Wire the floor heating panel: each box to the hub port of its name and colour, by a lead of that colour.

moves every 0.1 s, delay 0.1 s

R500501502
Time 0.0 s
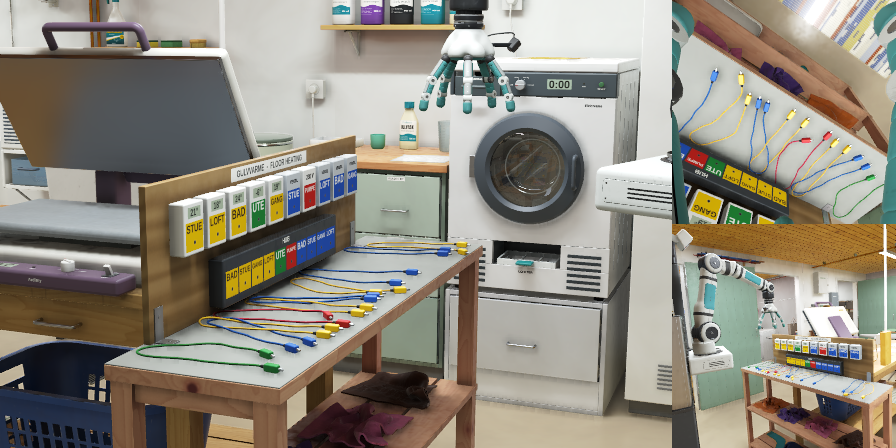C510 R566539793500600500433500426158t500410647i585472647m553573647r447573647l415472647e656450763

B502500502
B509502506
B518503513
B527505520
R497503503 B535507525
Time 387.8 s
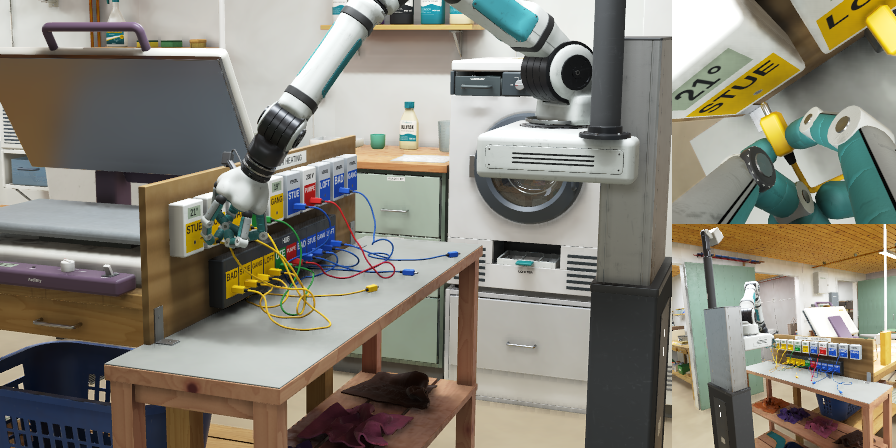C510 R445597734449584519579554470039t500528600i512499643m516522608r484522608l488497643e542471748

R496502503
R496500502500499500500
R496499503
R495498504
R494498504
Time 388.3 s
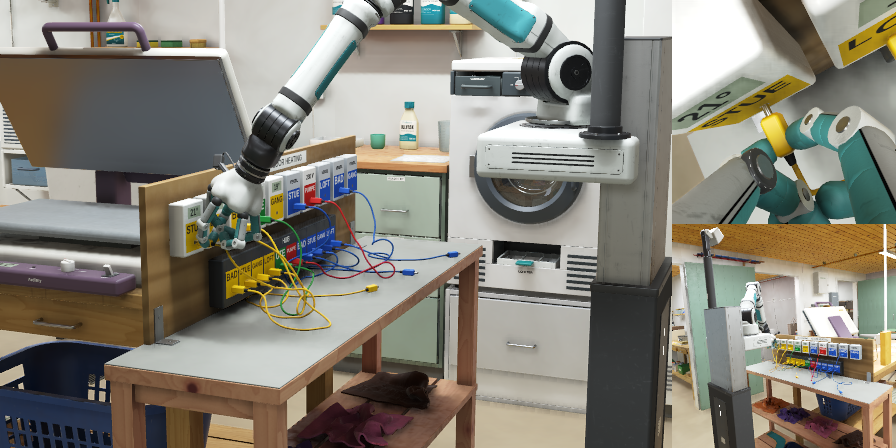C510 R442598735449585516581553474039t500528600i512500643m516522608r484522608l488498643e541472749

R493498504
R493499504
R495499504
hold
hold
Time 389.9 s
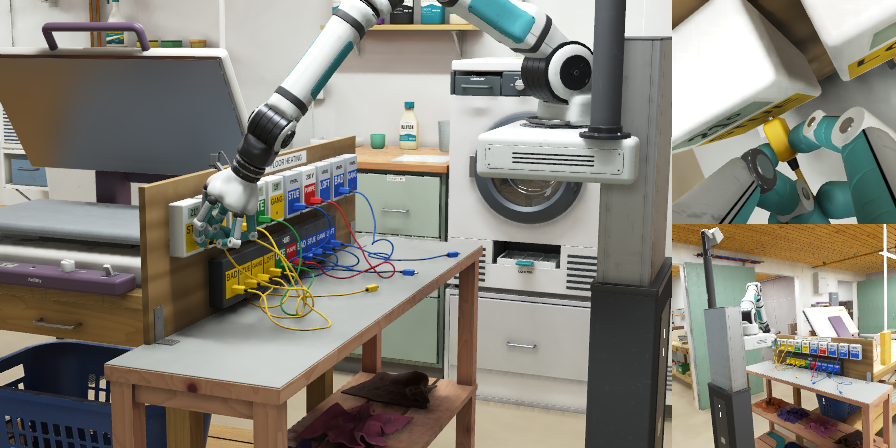C510 R440598736449585516581553475039t500528601i513501641m516522608r484522608l486500642e540472750

Ri507495500l493496499
Ri507496502l493496502
Ri503497504l498497504
Ri498499503l503499502
Ri497499502l504500502
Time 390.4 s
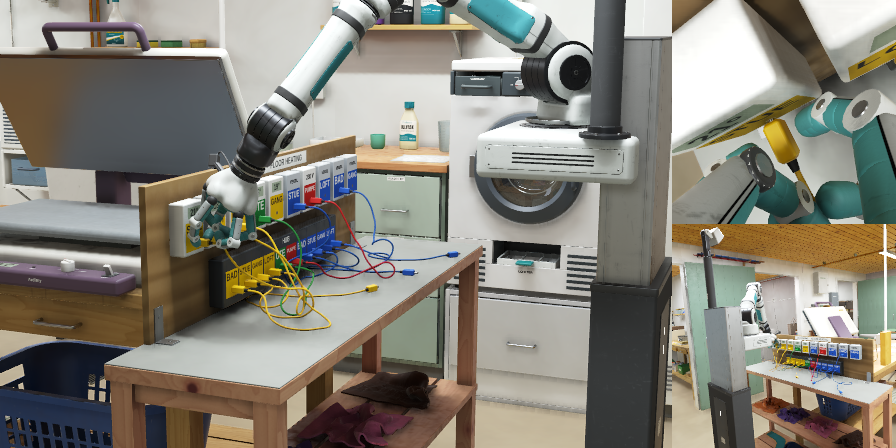C510 R440598736449585516581553474039t500528600i522495644m516522608r484522608l477494644e540473750

Ri498499502l502500502
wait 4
R502500501
hold
hold
R506501498500503500500
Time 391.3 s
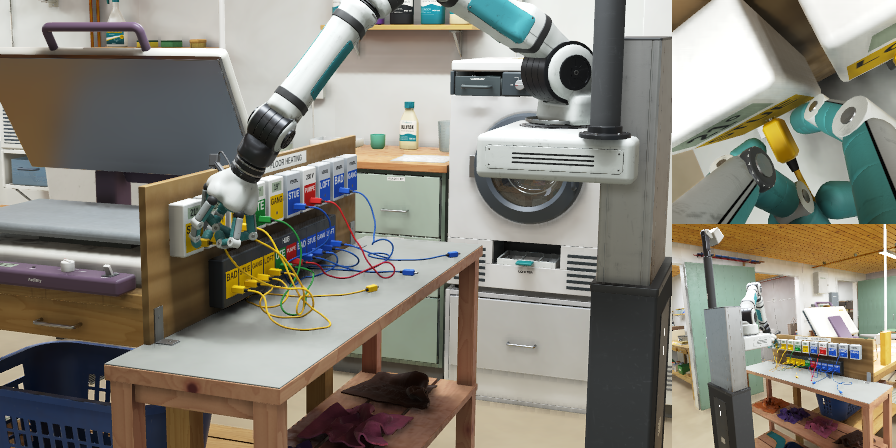C510 R440598736449585516581553474039t500528600i520494647m516522608r484522608l480494646e540472750

R510502496500505500500
R511503495500506500500
R510503496500505500500
R507503497500503500500
hold
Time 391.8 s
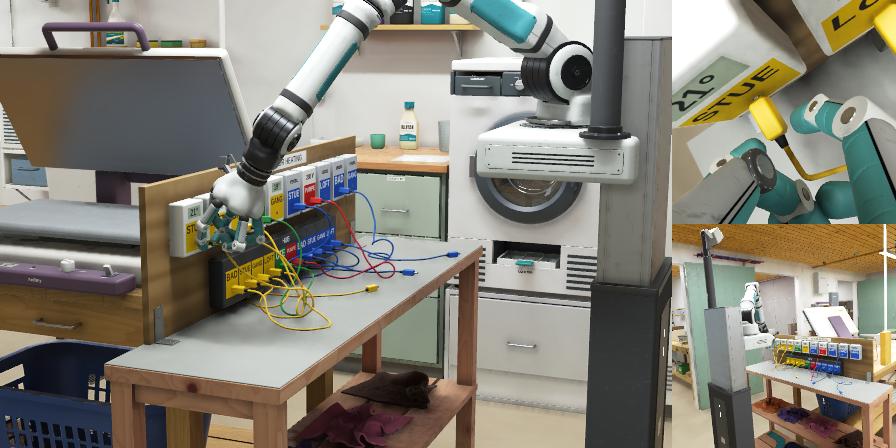C510 R444599734451585520579553468039t500528600i520494647m516522608r484522608l480494646e541472748

R501500501
hold
Ri492503500l508502500
Ri491503499
Ri490503498l510503498
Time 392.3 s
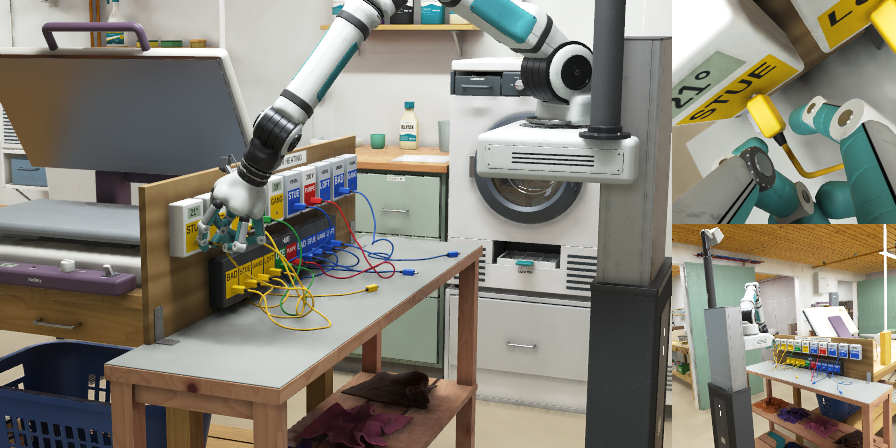C510 R444599734451585520578553467039t500528600i516495647m516522608r484522608l483495647e541473747

Ri488504495l512504496
Ri487504494l512504495
Ri487504493l511503495
Ri485504491l515503491
Ri483503489l517503489
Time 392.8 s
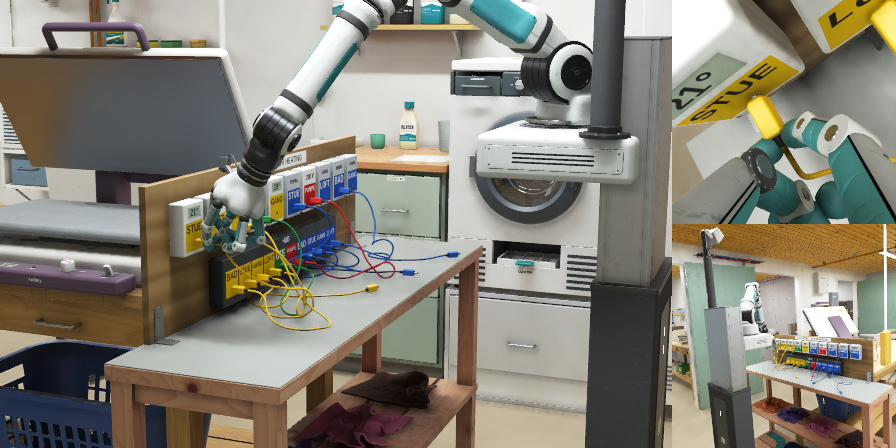C510 R444599734451585520578553467039t500528600i508498646m516522608r484522608l492499645e541473747

Rl517502489
Ri483501489l517501489
Rl518500489
Ri482500489l518499488
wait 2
R499499501
R497498502
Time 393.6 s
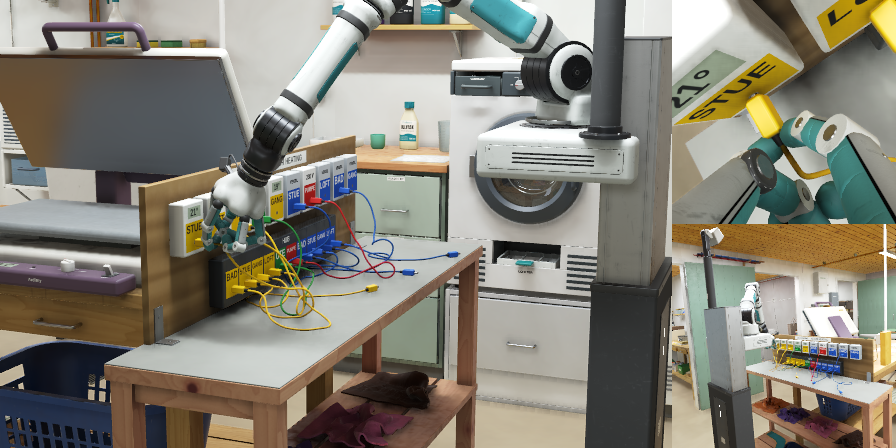C510 R444599734451585520578553467039t500528600i508497646m516522608r484522608l493498645e541473747

R494497504
R492497505
R491498505i490500495l509500495
R490498504i484498491l515498492
R492498504i481494488l518493490
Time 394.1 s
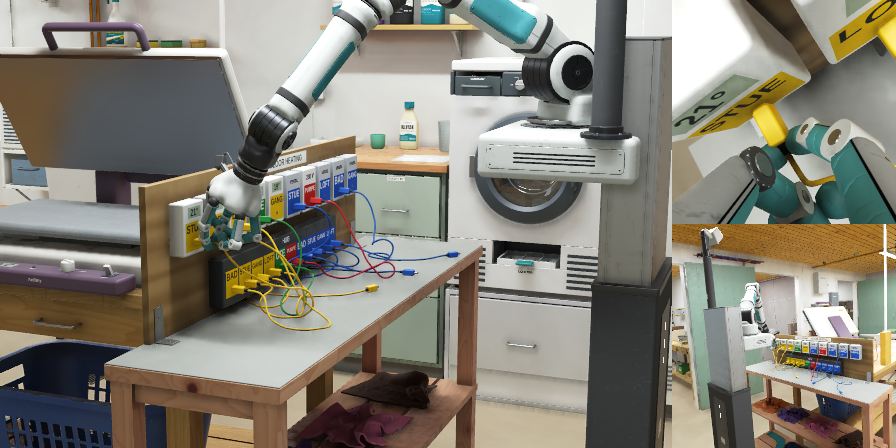C510 R442598735452585520579553468039t500528600i508504644m516522608r484522608l492505644e540473748

R494498503i481493488l519493489
Ri481493488l519493489
Rl519493488
hold
R498499501
R502499500
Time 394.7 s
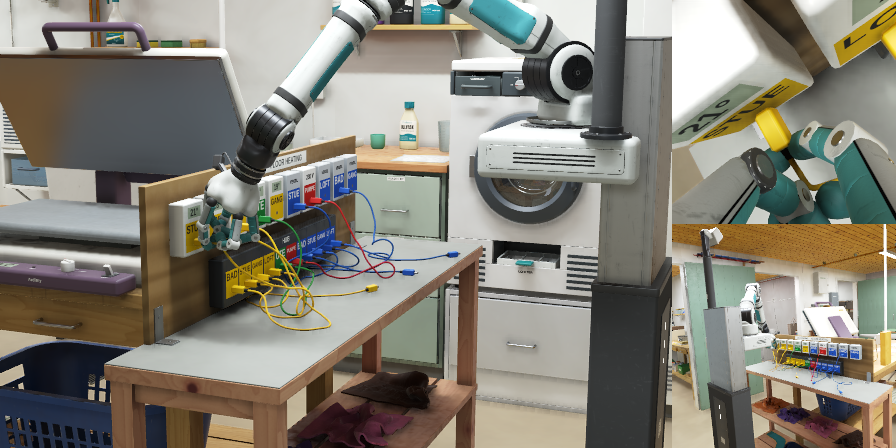C510 R441598735452585520579552468039t500528600i508506643m516522608r484522608l492506643e540474748

R504500499
R506500498
R504500499
hold
hold
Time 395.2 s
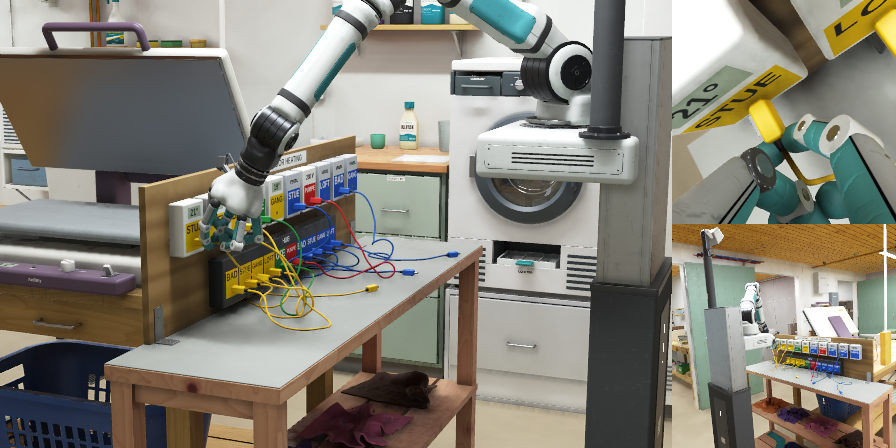C510 R443599734451585520578553467039t500528601i507500644m516522608r484522608l492500644e540473748

Ri507498501l493498501
Ri508498501l492498501
Ri508498500l492498500
Ri508497500l492497500
Ri509496501l492496501
Ri505497502l495497502
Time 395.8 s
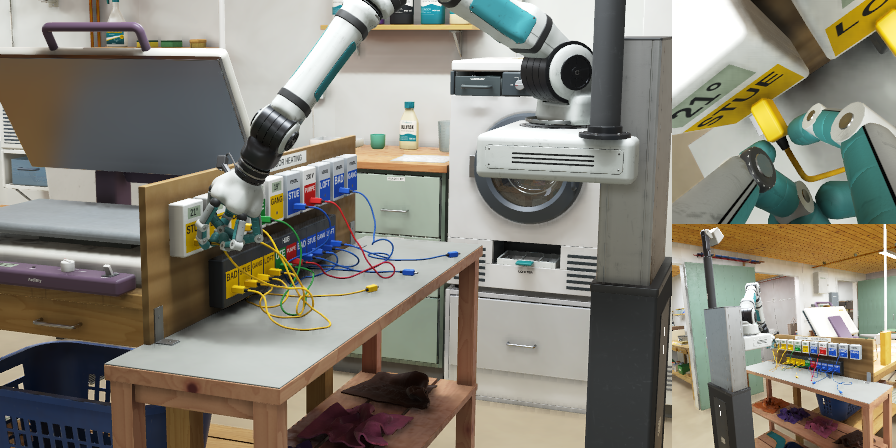C510 R443598734451585520578553467039t500528600i516498644m516522608r484522608l484498644e541473748

Ri502498502l498498502
Ri499499502l501499502
hold
hold
R509495498500501500500
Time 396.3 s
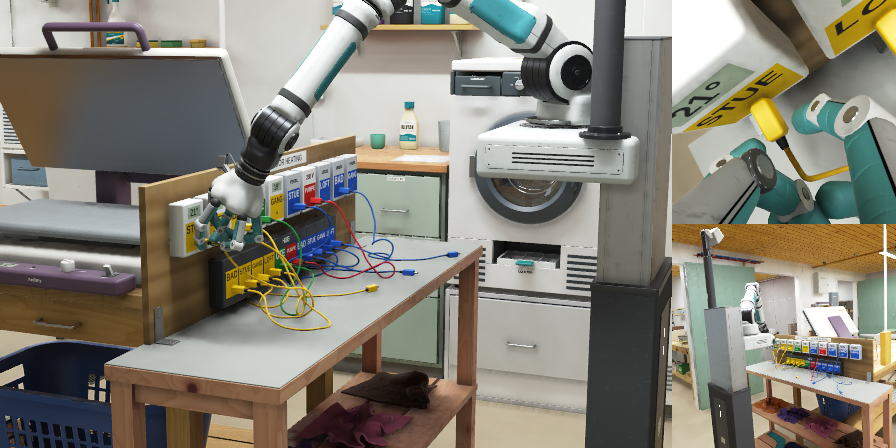C510 R443598734451585520578553467039t500528600i520494647m516522608r484522608l480494647e541473747

R515490495500503500500
R520487493500509500500
R521488492500515499500
R523490493499518499500
R524490495499518499500
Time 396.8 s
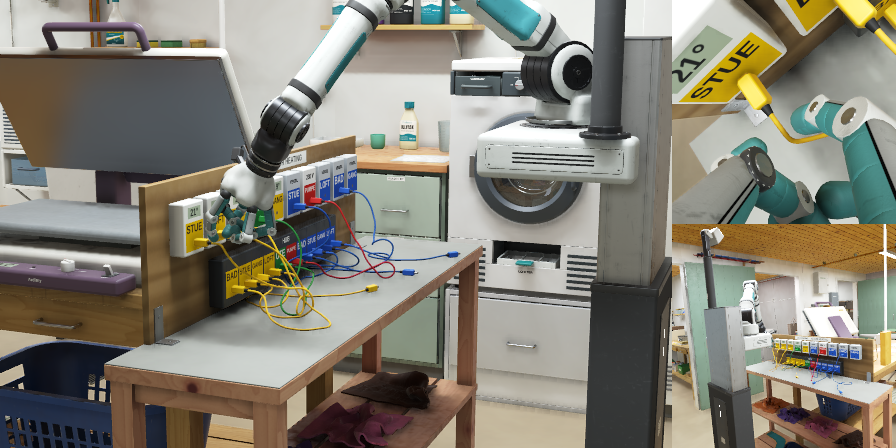C510 R450594732454585526574552458039t500528600i520494647m516522608r484522608l481494647e545469745

R526492498499519499500
R527493499500519499500
R528495502500519499500
R529496505499519499500
R530498510499519499500
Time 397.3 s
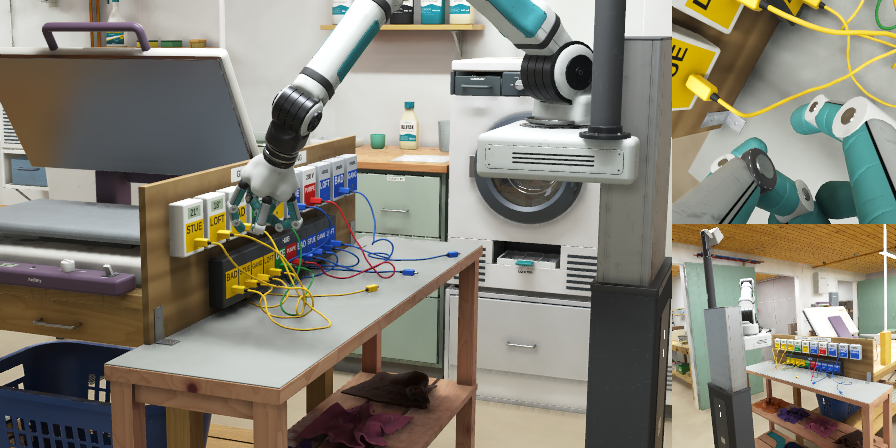C510 R464589730467586538556551434039t500528600i520494647m516522608r484522608l481494647e550465742

R530499513499519499500
R531501517499519499500
R531501520499518499500
R531502525499518499500
R531504528499519500500
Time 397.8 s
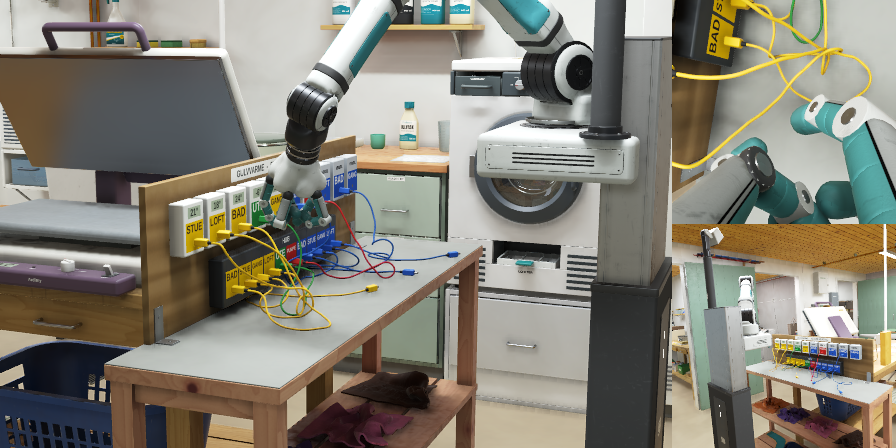C510 R480589738482587545531549418039t500528600i520494647m516522608r484522608l481494647e553461743

R531506532499519500500
R531507535499519499500
R529508538499519499500
R529510541499519500500
R528512543499518500500
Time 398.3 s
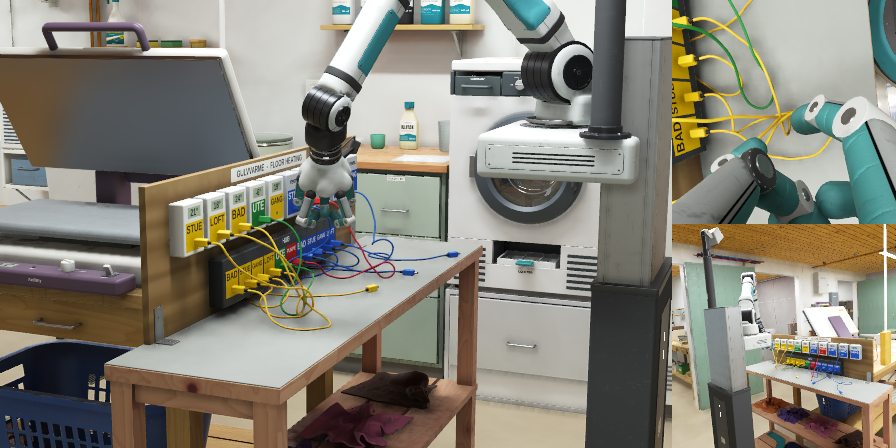C510 R496592755499588547501547412039t500528600i520494647m516522608r484522608l481494647e554457751

R527513544499518500500
R525515545499519500500
R524516546499519500500
R522517547499518500500
R520519546499518501500
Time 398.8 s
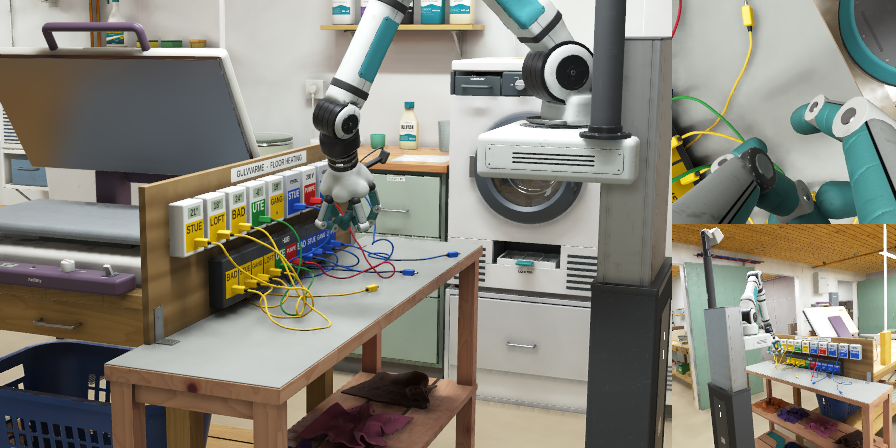C510 R510599779515590542470545416039t500528601i520494647m516522608r484522608l481494647e552456762

R518521545500518501500
R515523543500518501500
R512525539499518500500
R510527535499518501500
R507528529500514501500
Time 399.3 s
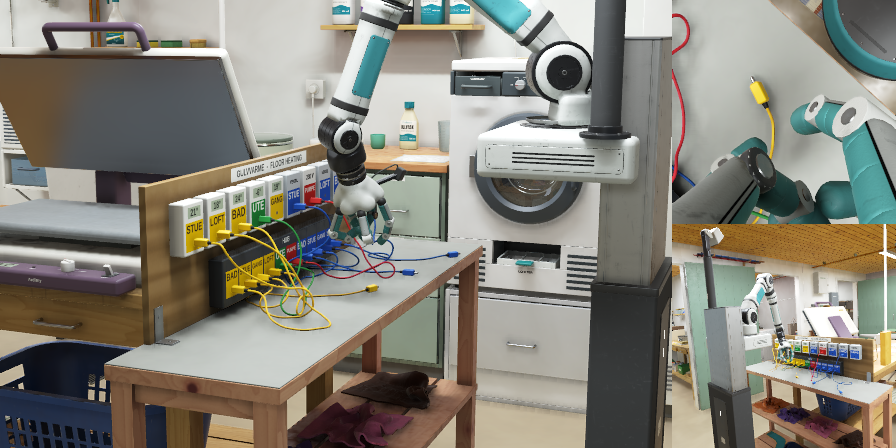C510 R519611802527590533443543430039t500528600i520494647m516522608r484522608l481494647e544462778

R504527522500509501500
R501527515
R499527509
R498523504
R498518501
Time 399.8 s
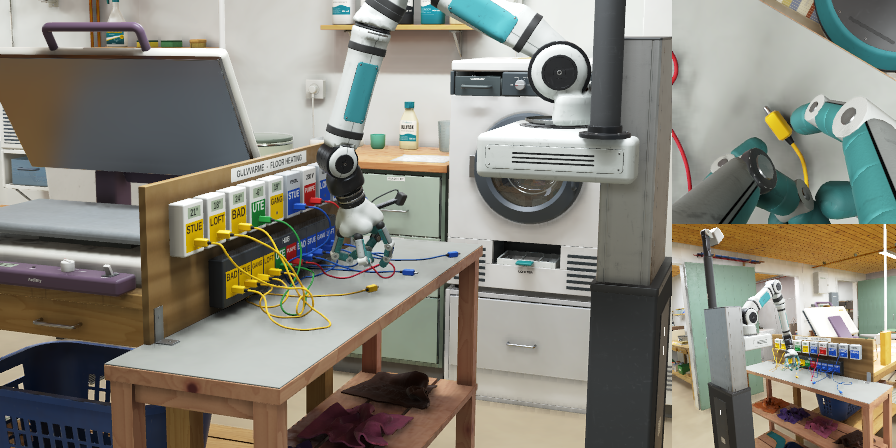C510 R520625812531591528433542439039t500528601i520494647m516522608r484522608l481494647e536474788

R499510500
R500504500
hold
R501500501500500500500
hold
R500501501
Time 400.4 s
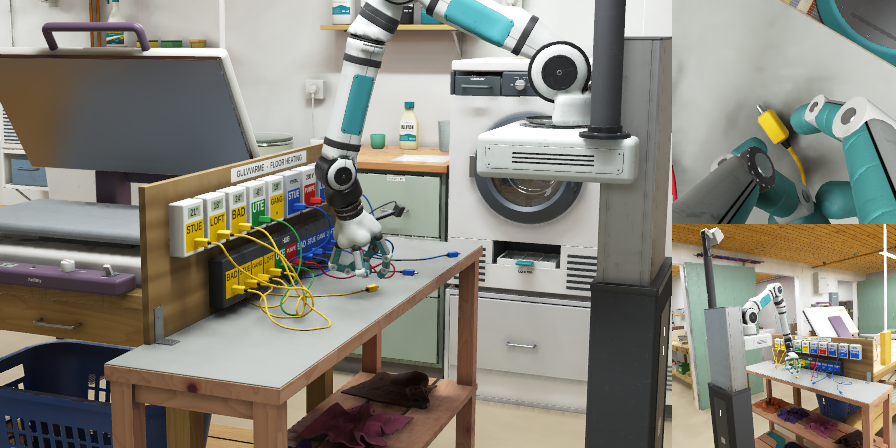C510 R519630812531591529433542439039t500528600i520494647m516522608r484522608l481494647e534478788

R498506504500498500500
R495511507500495500500
R496515507500494500500
R498517504500495500500
R500516502
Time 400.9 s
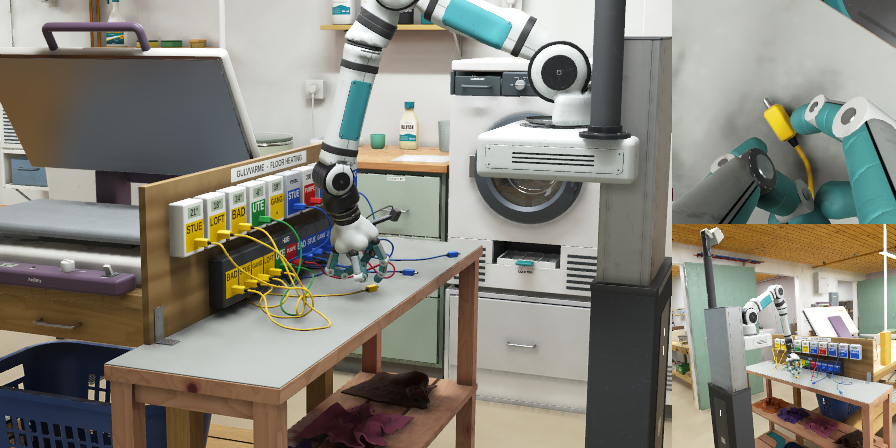C510 R517634814530591530437542435039t500528600i520494647m516522608r484522608l481494647e532482789

R501512501
R501507501
hold
hold
Ri492502500l508502500
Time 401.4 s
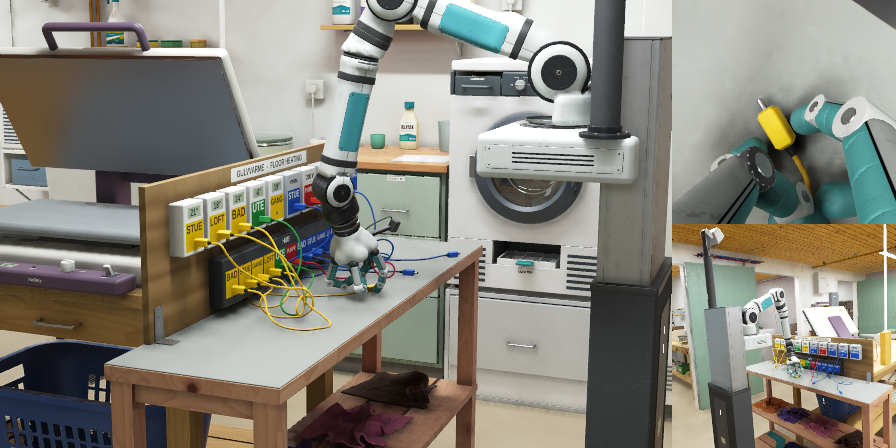C510 R517639815529590531438543434039t500528600i520494647m516522608r484522608l481494647e530486789

Ri484505491l502500499
Ri483505491l513504495
Ri489503492l516506490
hold
Ri491501494l515504491
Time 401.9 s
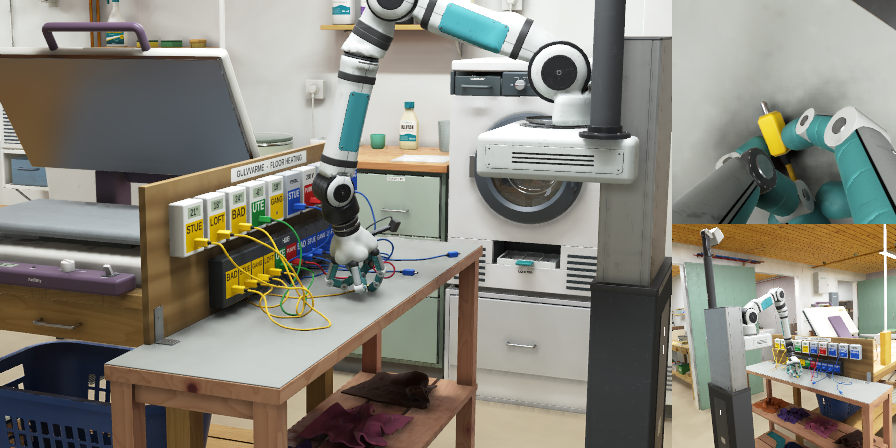C510 R517639815529590531438543434039t500528600i510498643m516522608r484522608l485496646e530486789

Ri489500494l513502492
hold
Rl512501493
Ri488500493
hold
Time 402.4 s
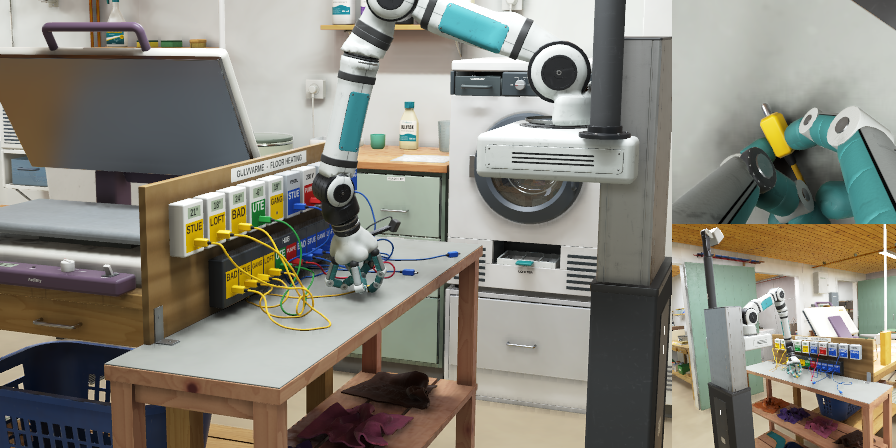C510 R517639815529591531438543434039t500528601i511499643m516522608r484522608l487497645e530486789

hold
R499492501500496500500
R498482501499492500500
R497471501499488499500
R496464500500485498500
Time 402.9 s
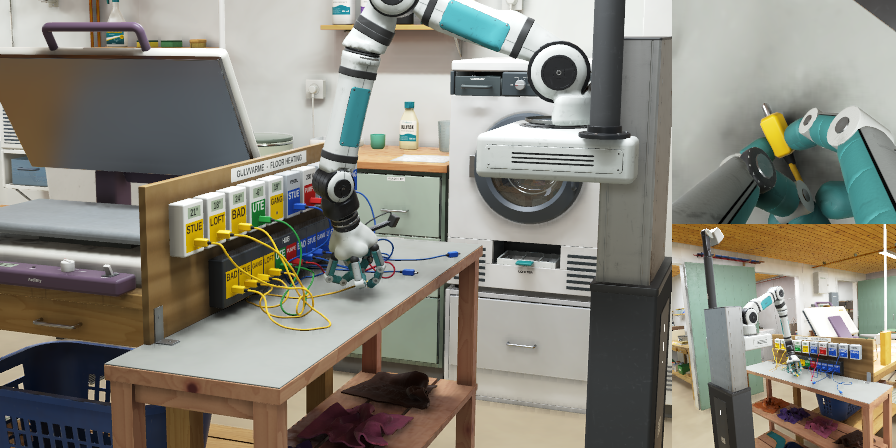C510 R516635815527591532442542430039t500528600i511499643m516522608r484522608l486497645e531482789

R495457499500483498500
R496452498499481498500
R496449497499481498500
R496449497500481498500
R496453496501481498500
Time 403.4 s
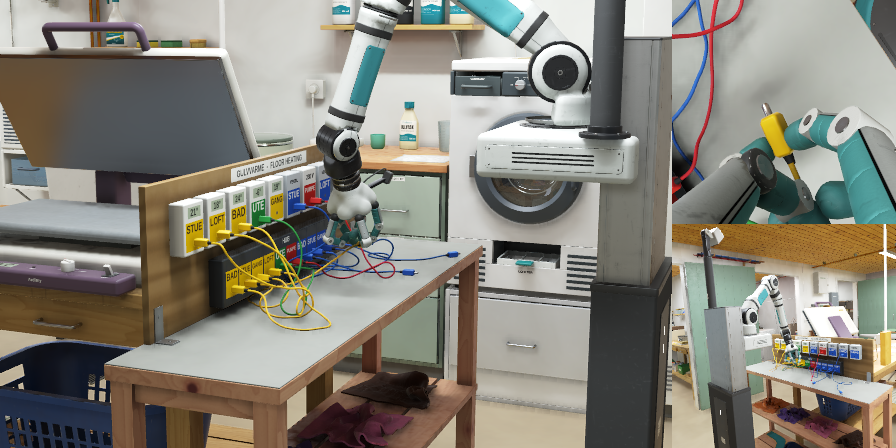C510 R513611814519590539469543415039t500528601i511499643m516522608r484522608l486497645e544463784

R497458495500481498500
R497468494500481497500
R497478494501481497500
R498489493501482498500
R499496493500482498500
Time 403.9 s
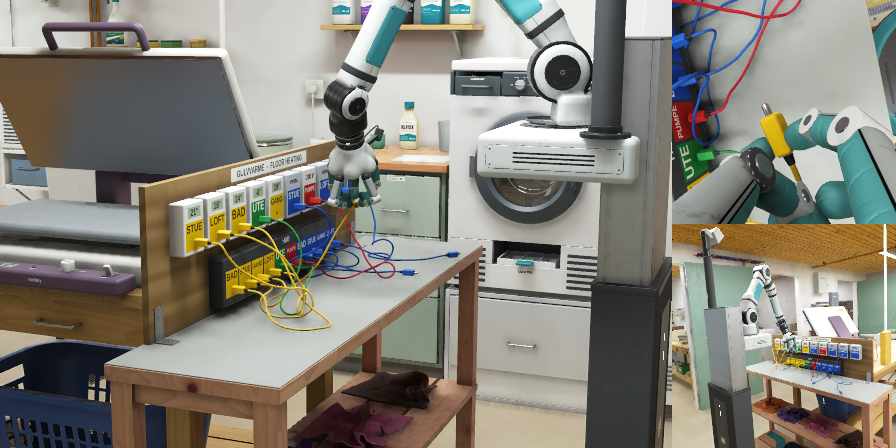C510 R511591811508589544502544410039t500528600i511499643m516522608r484522608l486497645e559449779

R500500493501481498500
R499501492501481499500
R500502492501481499500
R500503493501481498500
R499504494501481499500
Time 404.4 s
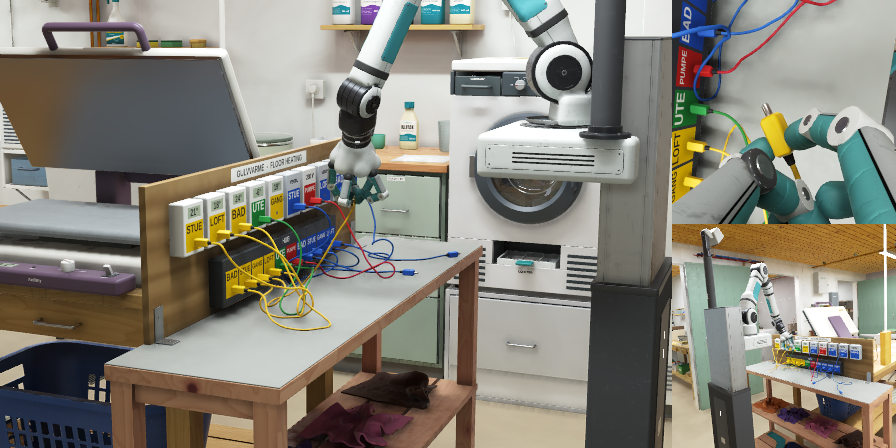C510 R509590807495589546534545417039t500528600i511499643m516522608r484522608l486497645e563447776

R497505496501481499500
R493505498501481499500
R488506501501481499500
R484507504501481499500
R481507506502481499500
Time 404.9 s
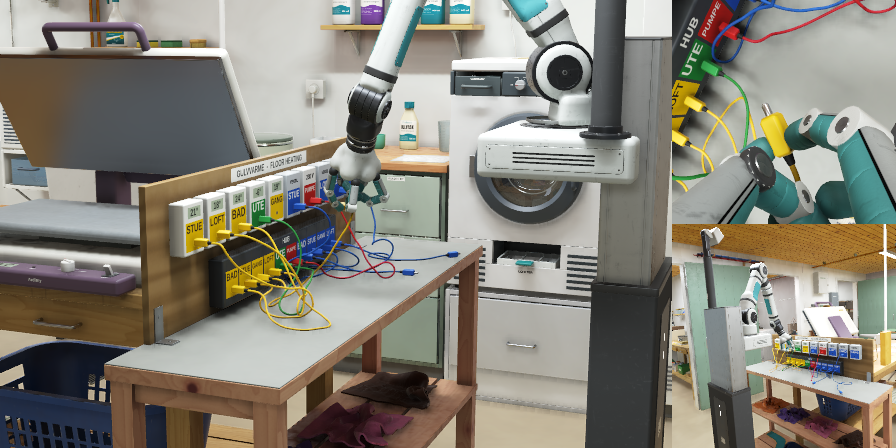C510 R505592805481588544562545436039t500528600i511499643m516522608r484522608l486497645e562447776

R477507508502481500500
R474506510502481500500
R473506513502481500500
R471505515502482500500
R473503514501484500500
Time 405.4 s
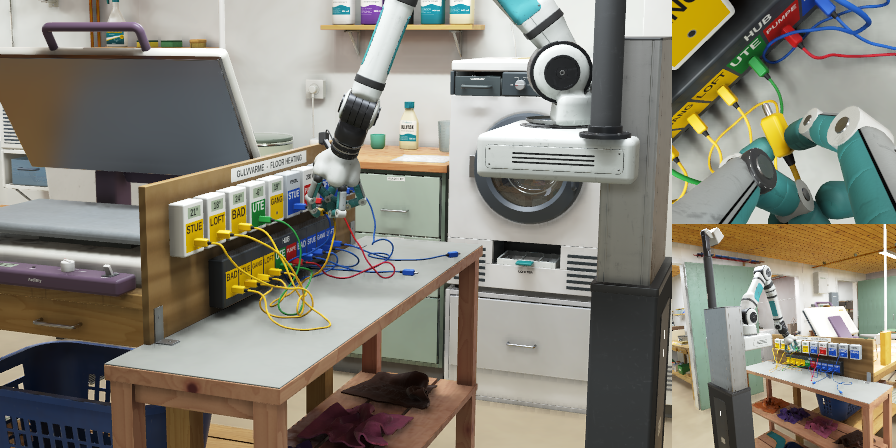C510 R491596809468587538581546463039t500528600i511499643m516522608r484522608l486497645e557451780

R476502512501487500500
R482501509501490501500
R487500507501493501500
R494500504500496500500
hold
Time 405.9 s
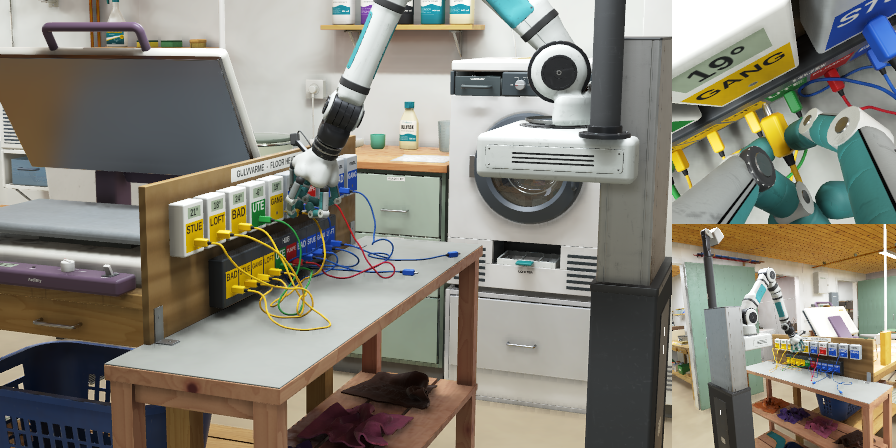C510 R479597815461586532587546483039t500528600i511499643m516522608r484522608l486497645e553455785

R501500501500500501500
hold
hold
R501504502501499503500
R498506501502498505500
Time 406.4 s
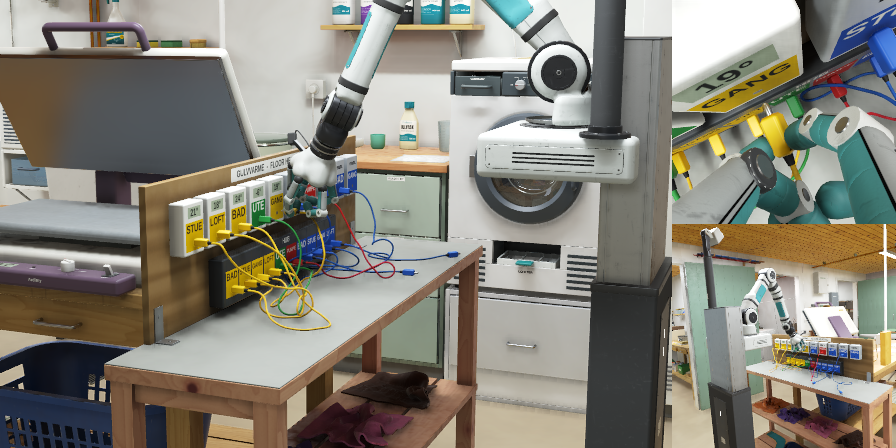C510 R478596815460586531587546484039t500528600i511499643m516522608r484522608l486497645e553455786

R497505501502498504500
R496502501
R496500503
R496500503
R496499503
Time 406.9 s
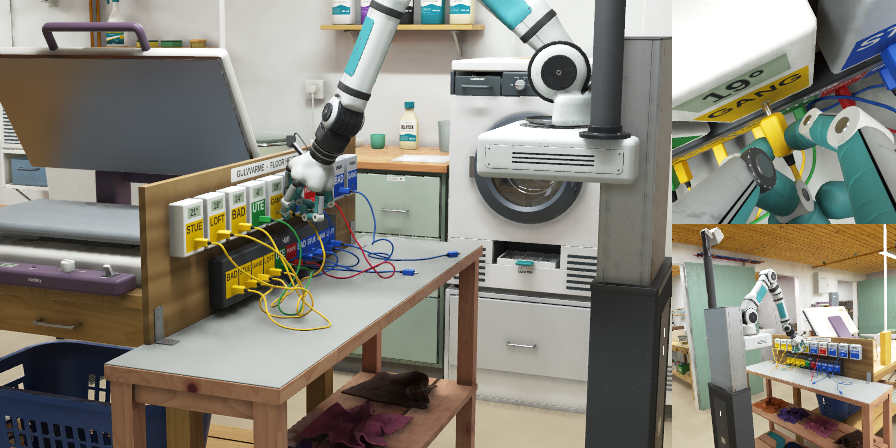C510 R476598816455583532585551487039t500528601i511499643m516522608r484522608l486497645e551456786

R495499503
R495499503
R495500503
hold
hold
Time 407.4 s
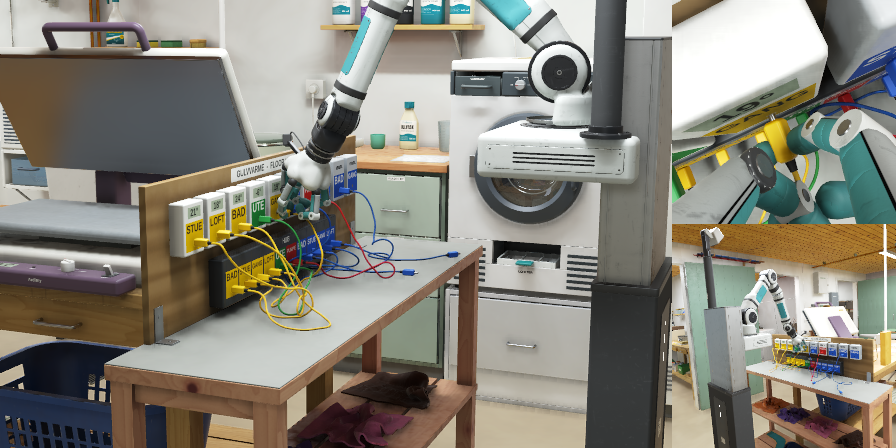C510 R474597817456584532585550487039t500528600i511503642m516522608r484522608l486500645e550457786

R498500502
hold
hold
R500501501
R502502501
R502502501
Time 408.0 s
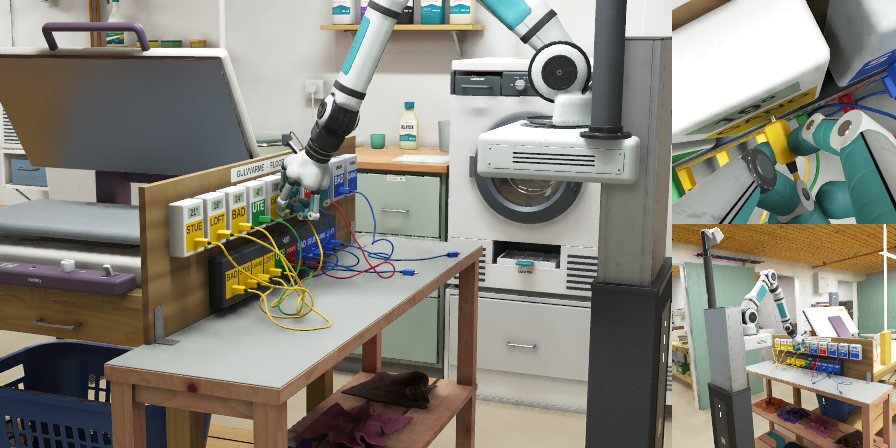C510 R474597817455583532585551487039t500528600i511503641m516522608r484522608l486500645e550457786

hold
hold
Ri508498500l492498500
hold
Ri508498500l492498500
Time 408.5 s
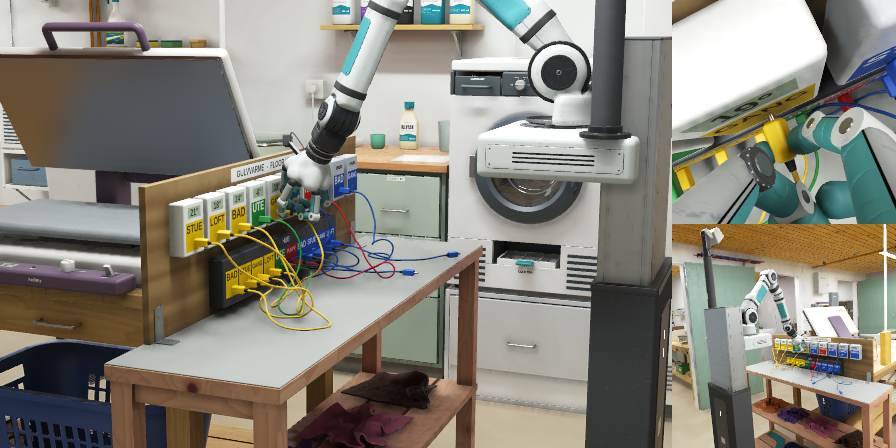C510 R474598817455583532585551487039t500528600i513501641m516522608r484522608l483499644e550457786

R502501500i509495501l494497501
Ri505495504l499497501
Ri501496504l502497502
Ri497498502
Ri498498502l503499501
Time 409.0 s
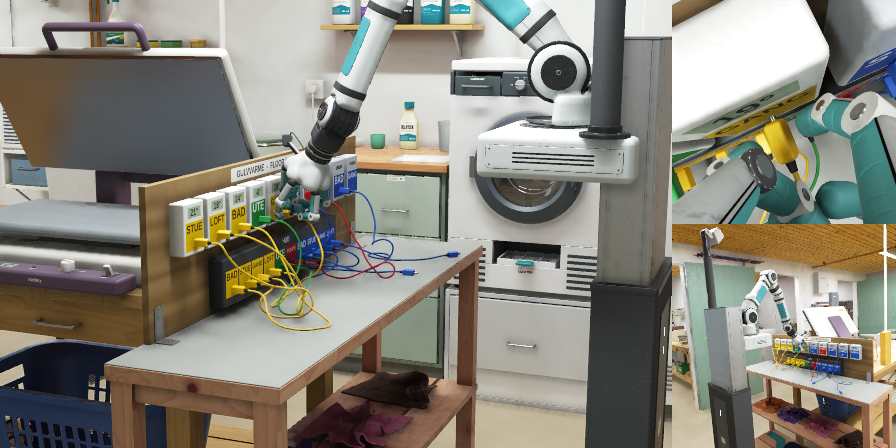C510 R474598817455583532585551487039t500528600i521495645m516522608r484522608l478494646e550457786

hold
Ri500499501
hold
Ri499500500
R502501500
R506501498499503500500
R510502496499506500500
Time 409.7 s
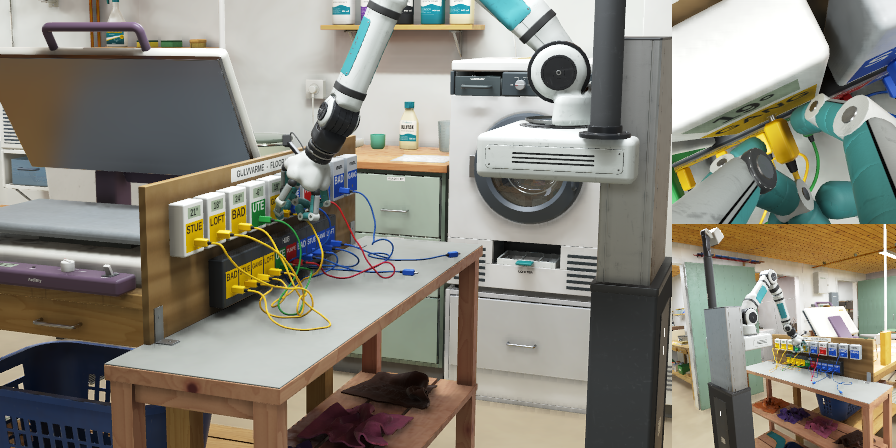C510 R474598817455583532585551487039t500528601i520494646m516522608r484522608l481494647e550457786

R512502496500507500500
R511502497500507500500
R507502498
hold
hold
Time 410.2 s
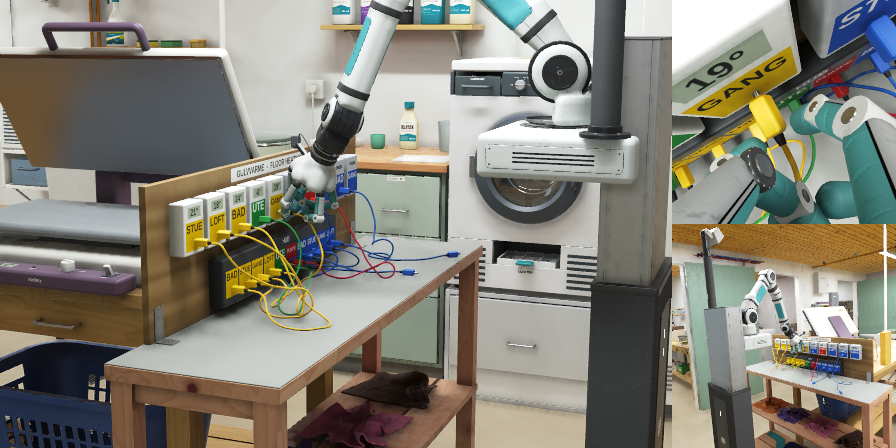C510 R478598815459584536583550478039t500528600i519494646m516522608r484522608l481494647e551456784

hold
Ri492503500l508503500
Rl509503499
Ri490503498l510503498
Ri488504495l512504495
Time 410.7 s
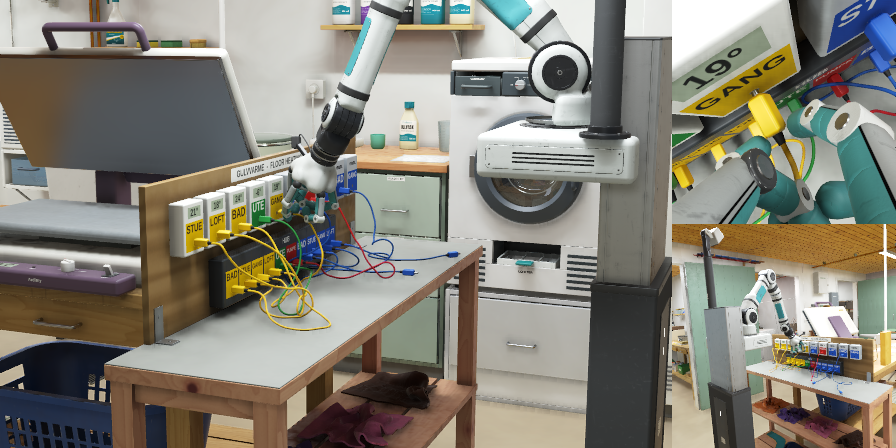C510 R478598815459584536584550478039t500528600i515496647m516522608r484522608l486495647e551456784

Ri489503495l511503495
Ri487504493l513504493
Ri487503492l513504492
Rl513503492
Ri487502493
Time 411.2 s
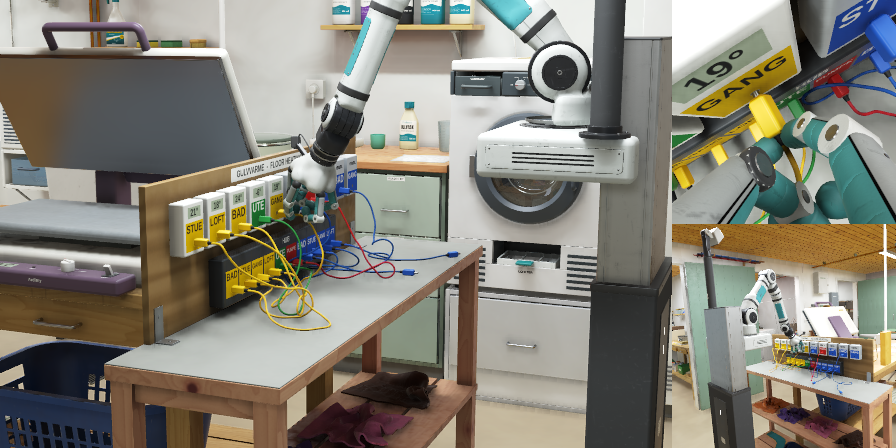C510 R478598815459584536583550478039t500528600i509498645m516522608r484522608l492498645e551456784

Rl513502493
hold
hold
R500500502
R497500504
